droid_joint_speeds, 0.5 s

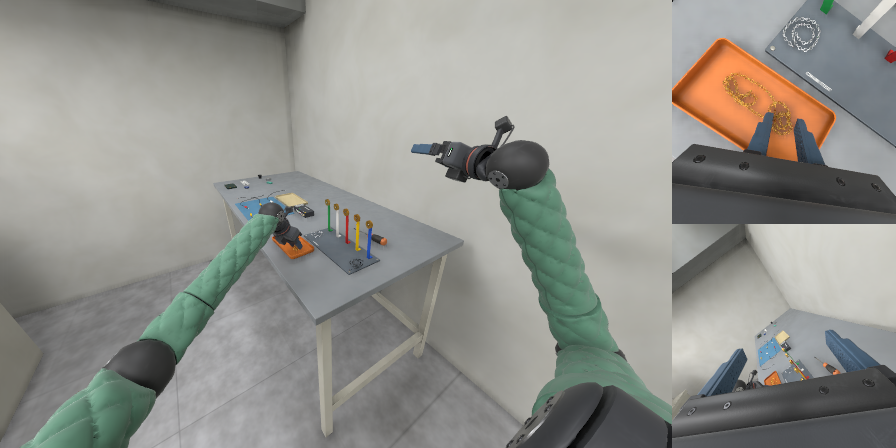R joints 6 58 45 141 46 -78 -129, 535 -579 419, 98 -21 -7, -22 -91 -36, 110. L joints 65 -8 -52 62 50 -77 171, 932 -325 25, 25 -46 -85, -88 -47 0, 30. Torso joints 548. Camera 140 -54 519, 78 -46 -44, -51 -86 0

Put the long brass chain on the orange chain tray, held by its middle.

[0.00, 0.00, 0.00, 0.00, 0.00, 0.00, 0.00, 0.00, 0.04, 0.04, 0.03, 0.10, 0.02, -0.10, 0.05, 0.72, 0.001]
